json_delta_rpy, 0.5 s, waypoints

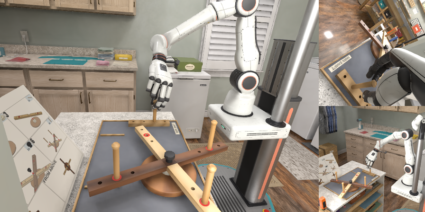R 536 79 121, 30 6 -95, -18 98 0, 35, tips 21 38 177, 34 95 178, 9 94 178, -14 57 93, -30 55 85. Camera 671 879 448, -17 -91 -39, -98 16 6

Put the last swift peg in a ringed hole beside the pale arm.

{"arm": {"position": {"x": -1.3, "y": -0.5, "z": -0.4}, "grip": 0.12, "thumb": {"thumb_x": 0.1, "thumb_y": 9.6, "thumb_z": 0.0}, "index": {"index_x": 0.0, "index_y": -8.5, "index_z": 0.0}, "middle": {"middle_x": 0.0, "middle_y": -11.9, "middle_z": -1.0}, "ring": {"ring_x": -0.1, "ring_y": 0.2, "ring_z": -0.6}, "little": {"little_x": 0.4, "little_y": 0.0, "little_z": 0.1}}}
